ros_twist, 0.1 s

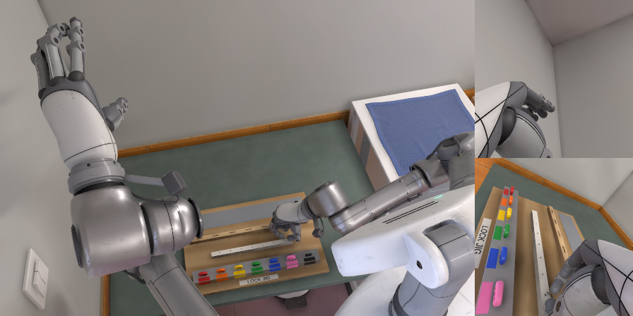R 494 -197 30, -4 7 -100, 89 46 0, 0, tips 18 38 123, 19 63 124, 6 47 80, -11 43 71. L 504 146 852, 77 -62 -17, -35 -19 -92, 104, tips 9 10 133, 25 -112 135, 6 -113 135, -11 -113 131. Base. Camera -7 313 1235, 52 -39 -76, -66 -75 -8

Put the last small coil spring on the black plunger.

right_twist: {linear: {x: -0.001, y: 0.001, z: 0.007}, angular: {x: 0.01, y: 0.01, z: 0.22}}
right_gripper: {position: 0.000}
right_thumb: {thumb_x: 0.000, thumb_y: 0.000, thumb_z: 0.000}
right_index: {index_x: 0.000, index_y: 0.000, index_z: 0.000}
right_middle: {middle_x: 0.000, middle_y: 0.000, middle_z: 0.000}
right_ring: {ring_x: 0.000, ring_y: 0.000, ring_z: 0.000}
left_twist: {linear: {x: 0.000, y: 0.000, z: 0.000}, angular: {x: 0.00, y: 0.00, z: 0.00}}
left_gripper: {position: 0.104}
left_thumb: {thumb_x: 0.000, thumb_y: 0.000, thumb_z: 0.000}
left_index: {index_x: 0.000, index_y: 0.000, index_z: 0.000}
left_middle: {middle_x: 0.000, middle_y: 0.000, middle_z: 0.000}
left_ring: {ring_x: 0.000, ring_y: 0.000, ring_z: 0.000}
cmd_vel: {linear: {x: 0.000, y: 0.000}, angular: {z: 0.00}}
